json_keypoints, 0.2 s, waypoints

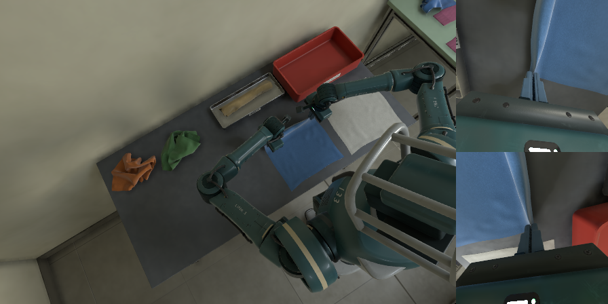R 435 -182 51, 7 1 -100, 100 0 7, 2. L 431 41 51, 7 -1 -100, -100 0 -7, 2. Base. Camera 149 299 1133, 30 -8 -95, -51 -85 -9
{"right": {"points": [426.7, -183.0, 170.3, 423.8, -182.3, 49.9, 446.0, -182.4, 51.4]}, "left": {"points": [423.1, 42.0, 170.7, 420.2, 40.9, 50.3, 442.3, 40.8, 51.8]}, "base": [0.0, 0.0, 0.000]}

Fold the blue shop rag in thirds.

{"right": {"points": [415.1, -182.2, 180.3, 413.3, -181.4, 59.9, 434.2, -181.5, 61.4]}, "left": {"points": [411.3, 42.6, 180.7, 409.3, 41.7, 60.2, 430.8, 41.7, 61.8]}, "base": [0.0, -0.1, 0.000]}
